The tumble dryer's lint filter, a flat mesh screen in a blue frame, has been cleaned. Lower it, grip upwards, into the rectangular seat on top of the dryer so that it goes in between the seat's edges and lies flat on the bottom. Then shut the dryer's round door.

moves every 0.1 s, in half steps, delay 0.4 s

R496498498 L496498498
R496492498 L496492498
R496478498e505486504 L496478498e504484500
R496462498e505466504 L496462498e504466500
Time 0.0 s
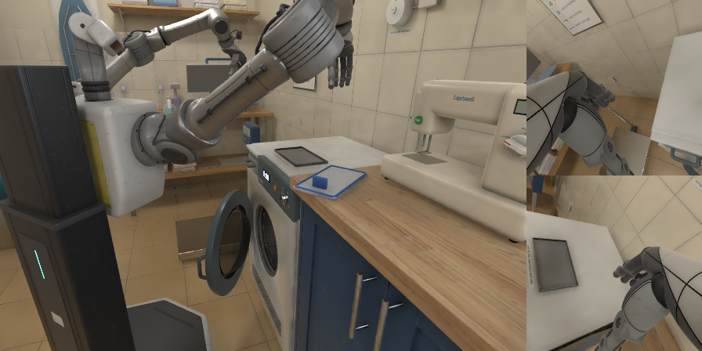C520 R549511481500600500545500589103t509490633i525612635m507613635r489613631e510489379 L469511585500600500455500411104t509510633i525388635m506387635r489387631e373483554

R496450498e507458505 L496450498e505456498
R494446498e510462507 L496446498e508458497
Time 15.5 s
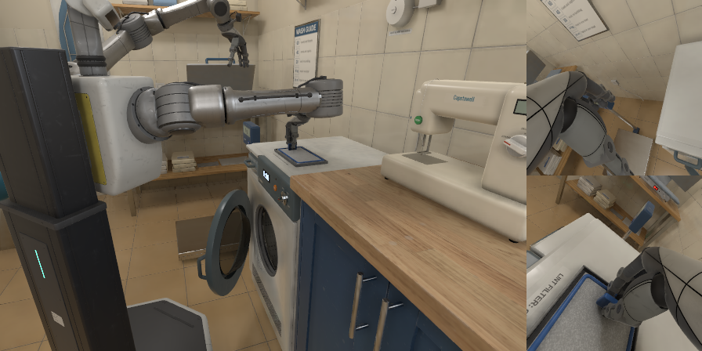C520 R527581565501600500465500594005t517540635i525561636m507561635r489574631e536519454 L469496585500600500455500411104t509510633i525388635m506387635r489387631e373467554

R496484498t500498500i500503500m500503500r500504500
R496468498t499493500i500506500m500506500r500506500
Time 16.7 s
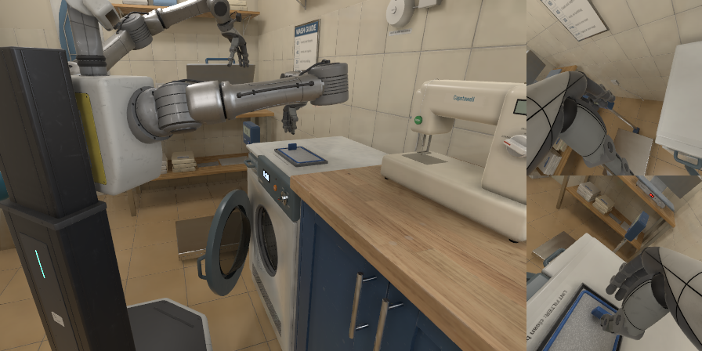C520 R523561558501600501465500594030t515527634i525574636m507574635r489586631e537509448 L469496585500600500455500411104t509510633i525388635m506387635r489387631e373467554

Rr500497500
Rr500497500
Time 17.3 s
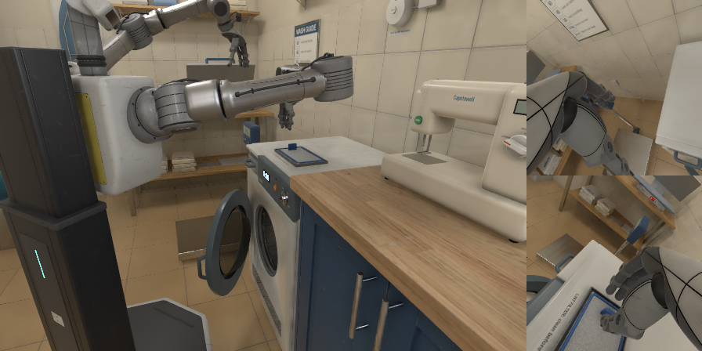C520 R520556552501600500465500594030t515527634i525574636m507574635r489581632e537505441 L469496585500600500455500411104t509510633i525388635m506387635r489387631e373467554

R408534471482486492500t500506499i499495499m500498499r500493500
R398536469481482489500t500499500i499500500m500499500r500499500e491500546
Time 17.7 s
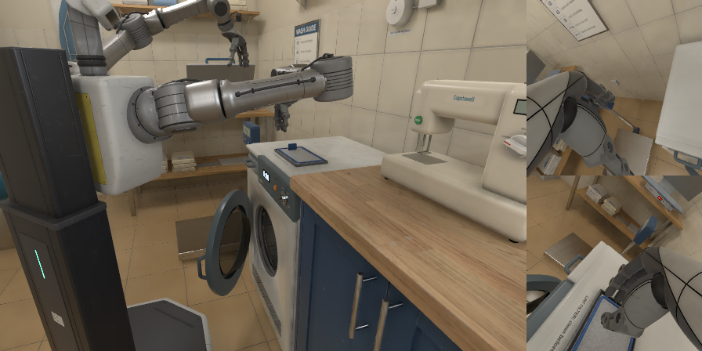C520 R513559550502600496461504592022t515531634i525569636m507569635r489576632e537506442 L469496585500600500455500411104t509510633i525388635m506387635r489387631e373467554

R398538469472478488500
R399536472472476488500
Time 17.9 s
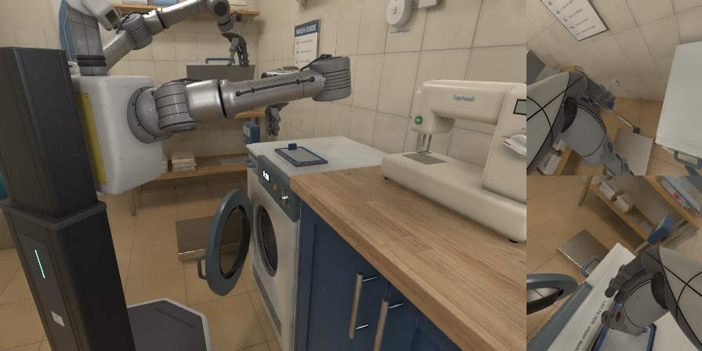C520 R503563546506599489456512589017t516534634i525567635m507568635r489572632e537506444 L469496585500600500455500411104t509510633i525388635m506387635r489387631e373467554

R399538472472476488500
R402536471472476488500
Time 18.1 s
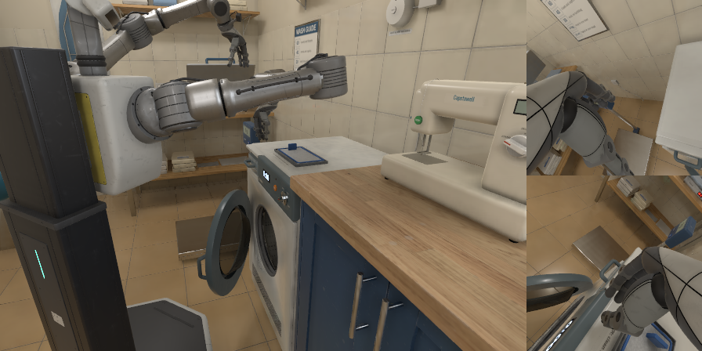C520 R493567543511598481451522584020t515532634i525568635m507569635r489571632e536505450 L469496585500600500455500411104t509510633i525388635m506387635r489387631e373467554

R403536471472476488500
R405536472472476488500
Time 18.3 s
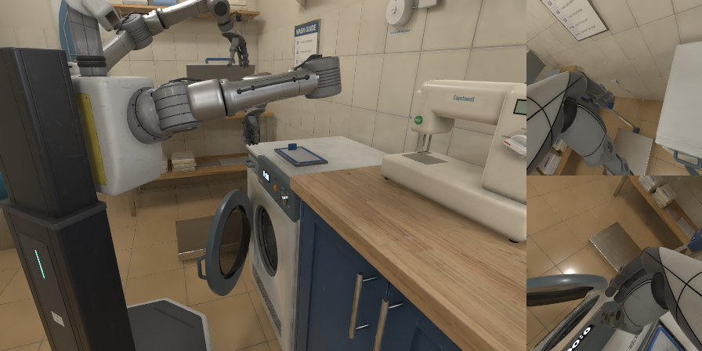C520 R482571539518595473445532577020t516533635i525569635m507569635r489570632e534505457 L469496585500600500455500411104t509510633i525388635m506387635r489387631e373468554

R407536473472476488500
R406534470472478488500e429512594
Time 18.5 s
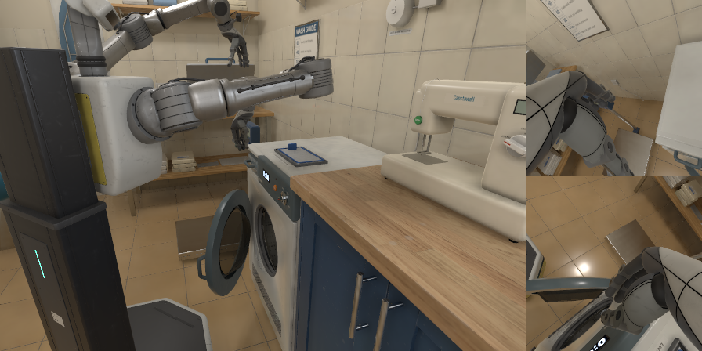C520 R472575536524591466440542568020t516533635i525569635m507569635r489569632e530506466 L469496585500600500455500411104t509510633i525388635m506387635r489387631e373468554

R408536471472478488500
R406538470472476488500
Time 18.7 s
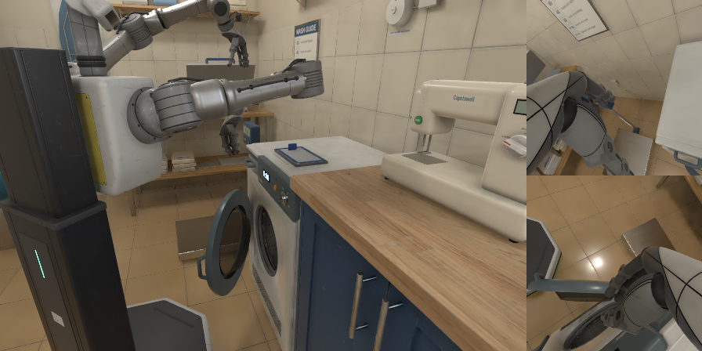C520 R463579533532586459437551558020t516533635i525569635m507569635r489569632e526507476 L469496585500600500455500411104t509510633i525388635m506387635r489387631e373468554

R406540470472476488500
R409546469472478488500
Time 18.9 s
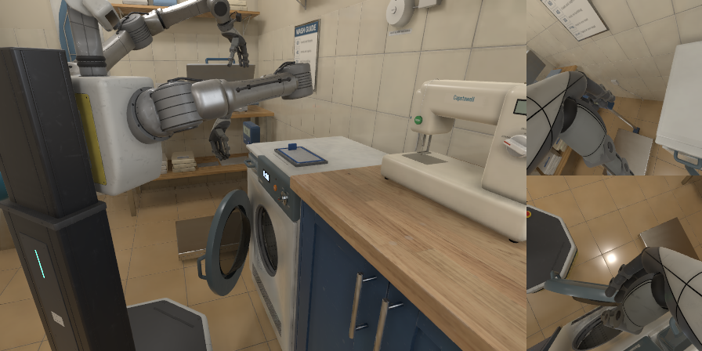C520 R454583530539580454435559547020t516533635i525569635m507569635r489569632e519509486 L469496585500600500455500411104t509510633i525388635m506387635r489387631e373468554

R413556469474478489500
R421572470474476489500
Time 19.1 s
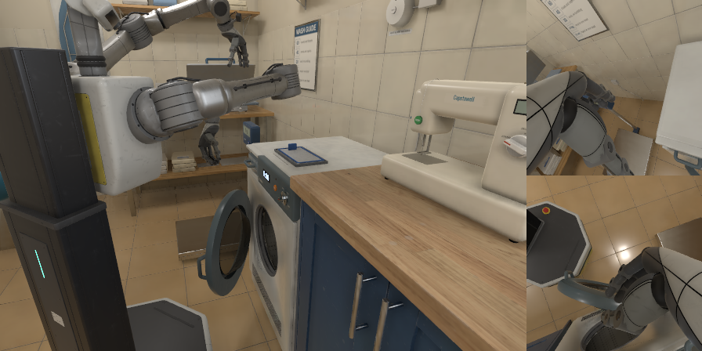C520 R447585528545575451434565538020t516533635i525569635m507569635r489569632e511510495 L469496585500600500455500411104t509510633i525388635m506387635r489387631e373468554

R434586471474478489500
R454598476476478490500
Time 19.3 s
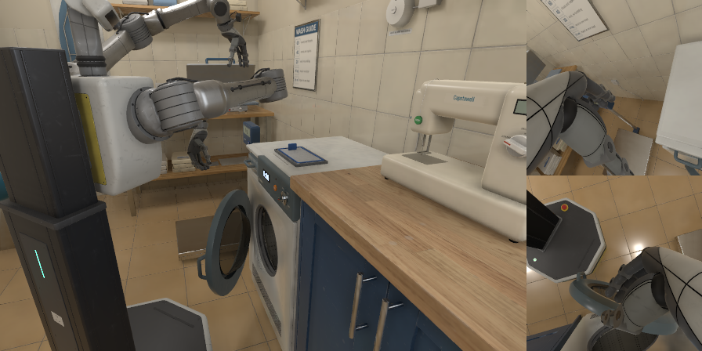C520 R435591524555565447435573522020t516533635i525569635m507569635r489569632e501514504 L468496585500600500455500411104t509510633i525388635m506387635r489387631e373468554

R477604482478480490500e424586515
R501606487480482491500e439580504
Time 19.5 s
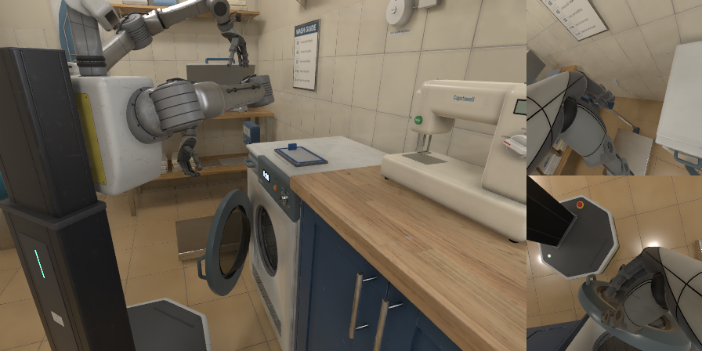C520 R428595521560559446436576512020t516533635i525569635m507569635r489569632e490519512 L468496585500600500455500411104t509510633i525388635m506387635r489387631e373468554

R515600491483484493500e454576495
R525590493489488495500e472566490
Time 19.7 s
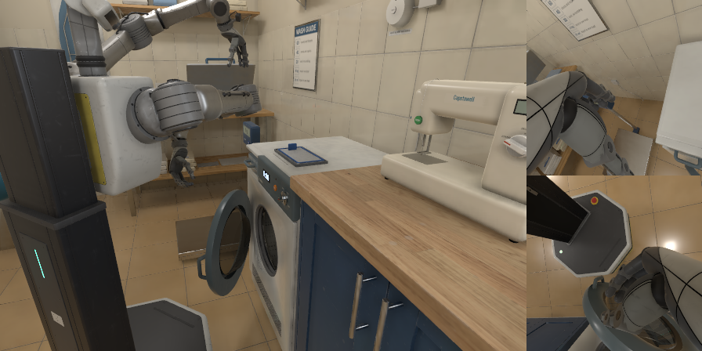C520 R420606518569548446440580496020t516533635i525569635m507569635r489569632e479527517 L468496585500600500455500411104t509510633i525388635m506387635r489387631e373468554

R527578492494492498500
R530568491498494499500
